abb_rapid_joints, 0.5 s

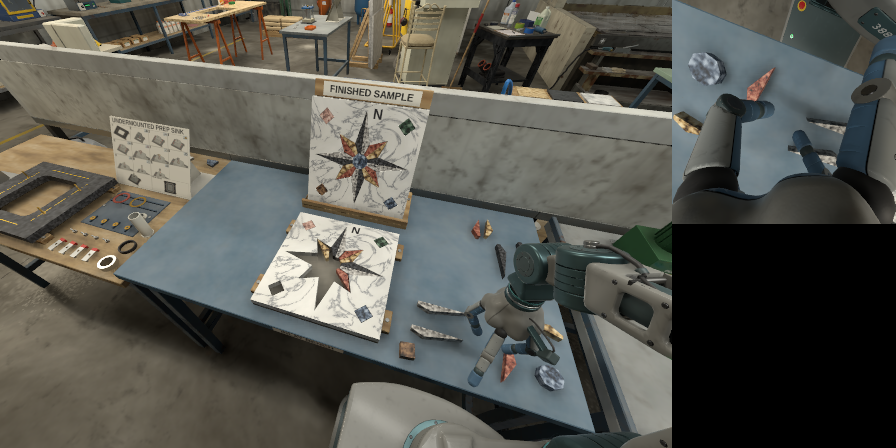R joints 76 -96 -2 133 4 56 -48, 328 -93 76, -10 -8 -99, 42 90 -12, 42, tips 0 -30 157, 124 0 138, 0 31 157, -124 0 138. Torso joints 561. Base. Camera 15 187 693, 65 21 -73, 30 -95 0
MoveAbsJ [75.7,-96.2,-1.6,132.5,4.3,56.0,-47.7], vmax, fine, tool0;
g_MoveTo 42.3;
Set_thumb [0.0,-30.5,157.0];
Set_index [123.7,0.0,138.5];
Set_middle [0.0,30.9,157.5];
Set_ring [-123.9,0.0,138.3];
Set_torso [561.1];
Set_base [0.0,0.0,0.0];

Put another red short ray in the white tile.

MoveAbsJ [80.8,-91.8,-1.0,138.7,6.4,49.6,-60.1], vmax, fine, tool0;
g_MoveTo 41.9;
Set_thumb [0.0,-29.8,156.9];
Set_index [123.8,0.0,138.0];
Set_middle [0.0,31.0,157.4];
Set_ring [-123.9,0.0,138.4];
Set_base [0.2,0.0,0.0];
